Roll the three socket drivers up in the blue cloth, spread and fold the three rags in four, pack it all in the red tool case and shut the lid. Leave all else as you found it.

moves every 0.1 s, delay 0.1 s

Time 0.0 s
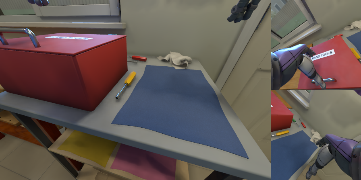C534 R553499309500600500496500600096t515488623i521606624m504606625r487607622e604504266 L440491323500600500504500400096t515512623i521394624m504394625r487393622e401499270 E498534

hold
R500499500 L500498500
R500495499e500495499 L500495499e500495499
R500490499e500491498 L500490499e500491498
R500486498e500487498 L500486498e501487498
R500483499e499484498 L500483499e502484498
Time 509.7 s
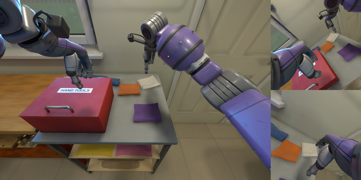C542 R513570377499600497515503599091t515494624i521600626m504599625r487600622e558549303 L457550319500600496492496400040t515480624i521425625m504425625r487425622e389534278 E500542

B514538500
B515539501
B515540501
B515540500
B515540500
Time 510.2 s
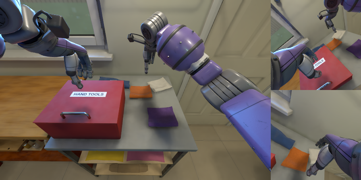C542 R513570377499600497515504599091t515494624i521600626m504599625r487600622e558549303 L457550319500600496492496400040t515480624i521425625m504425625r487425622e389534278 E500542

B515540500
B515540500
B515539500
B514538500
B513536500
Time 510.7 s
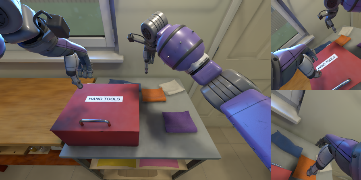C542 R513570377499600497515503599091t515494624i521600626m504599625r487600622e558549303 L457550319500600496492496400040t515480624i521425625m504425625r487425622e389534278 E500542

B513534500
B512532500
B511530500
B510527500
B509523501
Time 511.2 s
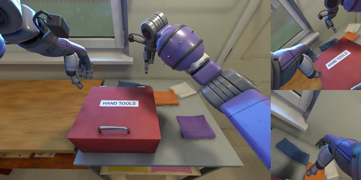C542 R513570377499600497515504599091t515494624i521600626m504599625r487600622e558549303 L457550319500600496492496400040t515480624i521425625m504425625r487425622e389534278 E500542

B508520501
B506517500
B505513499
B503509500
B502505500
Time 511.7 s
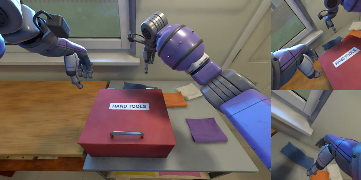C542 R513570377499600496515504599091t515494624i521600626m504599625r487600622e559549303 L457550319500600496492496400040t515480624i521425625m504425625r487425622e389534278 E500542

hold
hold
hold
hold
hold
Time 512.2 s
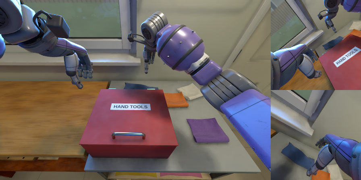C542 R513570377499600497515504599091t515494624i521600626m504599625r487600622e558549303 L457550319500600496492496400040t515480624i521425625m504425625r487425622e389534278 E500542

hold
Re507488501
Re512479501
Re513475501
Re511476500
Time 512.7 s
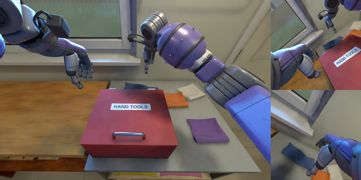C542 R513570377500600497515503599091t515494624i521600626m504599625r487600622e561545304 L457550319500600496492496400040t515480624i521425625m504425625r487425622e389534278 E500542

Re509475500
Re507474499
Re505475499
hold
Re501492500
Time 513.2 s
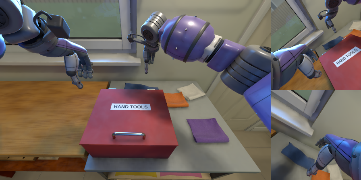C542 R513570377500600497515503599091t515494624i521600626m504599625r487600622e565532303 L457550319500600496492496400040t515480624i521425625m504425625r487425622e389534278 E500542

hold
hold
hold
R499510504500501500500t500499500i500501500m500501500r500501500
R498521508500502500500t500498500i500502500m500502500r500502500
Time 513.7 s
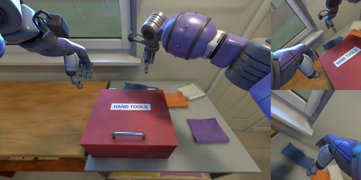C542 R513570377499600497515503599091t515494624i521600626m504599625r487600622e565530303 L457550319500600496492496400040t515480624i521425625m504425625r487425622e389534278 E500542

R497531511499502500500
R497534512500502500500t501498500i500502500m500503500r500503499
R497537511500502500500
R498538511500502500500t500499500r500502500
R498535509500502500500
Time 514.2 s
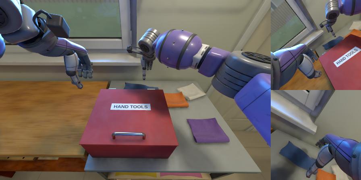C542 R511585382499600496518504598096t515491624i521601626m503603625r487603621e560538304 L457550319500600496492496400040t515480624i521425625m504425625r487425622e389534278 E500542

R499534507e489514500
R499533504e492513499
R500531503e494514499
R500531501e494515499
R500529501
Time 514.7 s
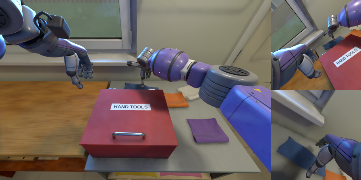C542 R511603385499600495520505598096t515491624i521601626m503603625r487604622e554546304 L457550319500600496492496400040t515480624i521425625m504425625r487425622e389534278 E500542

R500523501
R500519500
R500510500
R500504500
hold
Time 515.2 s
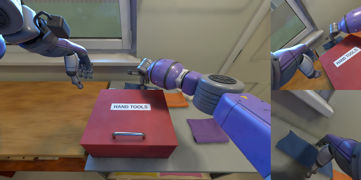C542 R511614385499600496520505598096t515491624i521601626m503603625r487604622e552552304 L457550319500600496492496400040t515480624i521425625m504425625r487425622e389534278 E500542

hold
R500505500
R501511500
R500515500
R500514501
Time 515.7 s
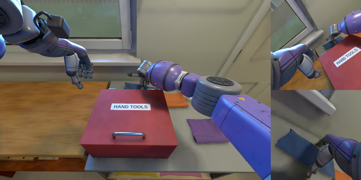C542 R511617386499600496520504598096t515491624i521601626m503603625r487604622e551553303 L457550319500600496492496400040t515480624i521425625m504425625r487425622e389534278 E500542

R500512500
R500509500t500501501i500501500m501499500r500498500
R500506500t500505501
Rt500503501m500498500r500499500
R500501500t500503500i500497500m500496500r500496500
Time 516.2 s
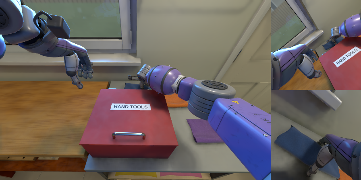C542 R511622386499600496520504598093t515494625i521602626m504602625r487603622e549556303 L457550319500600496492496400040t515480624i521425625m504425625r487425622e389534278 E500542

R500502499501500500500t500503500i499499500m500499500r500495500
Rt500511501i499495501m500497500r500495500
R500501499501500500500t500514502i499493502m500495501r500496500
R500501500t500519502i500489502m500492501r500497500
R500501500501500500500t501518500i500489501m500492500
